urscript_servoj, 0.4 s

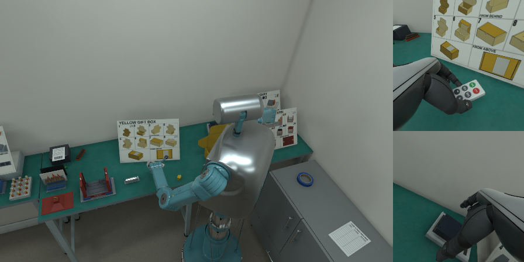R joints -41 58 26 108 25 -55 77, 317 -585 177, 16 5 -99, 55 -84 4, 72, tips 15 -13 123, 15 106 124, 6 44 74. L joints 37 10 -58 68 35 -41 53, 488 -36 89, -16 -51 -84, -99 10 13, 22, tips 16 -20 125, 15 -70 125, 6 -44 64. Torso joints 506. Base. Camera -155 912 1472, 28 -68 -68, -90 -43 6
servoj([-0.7191, 1.0079, 0.4600, 1.8914, 0.4373, -0.9657, 1.3389]) # right
rq_move(63) # right
set_thumb([0.015, -0.013, 0.123]) # right
set_index([0.015, 0.106, 0.124]) # right
set_middle([0.006, 0.044, 0.074]) # right
servoj([0.6407, 0.1797, -1.0177, 1.1884, 0.6063, -0.7204, 0.9173]) # left
rq_move(196) # left
set_thumb([0.016, -0.020, 0.125]) # left
set_index([0.015, -0.070, 0.125]) # left
set_middle([0.006, -0.044, 0.064]) # left
set_torso([0.506])
set_base([0.000, 0.000, 0.0000])

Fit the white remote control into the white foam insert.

servoj([-0.5268, 0.9967, 0.2947, 2.1063, 0.3509, -1.1617, 1.5076]) # right
servoj([0.6888, 0.1319, -0.9211, 1.2219, 0.6464, -0.9637, 1.1306]) # left
rq_move(237) # left
set_thumb([0.016, -0.030, 0.123]) # left
set_index([0.016, -0.061, 0.124]) # left
set_middle([0.006, -0.044, 0.063]) # left
